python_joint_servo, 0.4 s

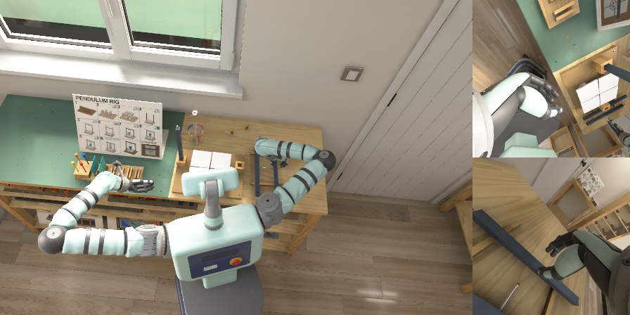R joints 88 91 -87 124 124 -131 -154, 405 -410 70, 0 0 -100, -28 -96 0, 32, tips 13 17 105, 20 62 105, 5 62 105. L joints 48 109 -40 131 160 -57 127, 381 201 178, 3 -99 -13, 3 -13 99, 15, tips 12 -25 104, 20 -53 105, 5 -53 105. Torso joints 165. Base. Camera -348 122 1486, 50 -20 -84, -27 -96 7
right.servo_j([1.528, 1.594, -1.515, 2.159, 2.171, -2.280, -2.688])
right.gripper.move(0.032)
right.move_thumb(0.013, 0.017, 0.105)
right.move_index(0.020, 0.062, 0.105)
right.move_middle(0.005, 0.062, 0.105)
left.servo_j([0.835, 1.900, -0.702, 2.285, 2.787, -1.003, 2.216])
left.gripper.move(0.015)
left.move_thumb(0.012, -0.025, 0.104)
left.move_index(0.020, -0.053, 0.105)
left.move_middle(0.005, -0.053, 0.105)
torso.move(0.165)
base.move(0.000, 0.000, 0.000)

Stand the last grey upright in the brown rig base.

right.servo_j([1.526, 1.567, -1.565, 2.143, 2.113, -2.231, -2.700])
right.gripper.move(0.033)
left.servo_j([0.836, 1.900, -0.701, 2.285, 2.788, -1.004, 2.217])
left.move_thumb(0.012, -0.026, 0.104)
left.move_middle(0.005, -0.054, 0.105)
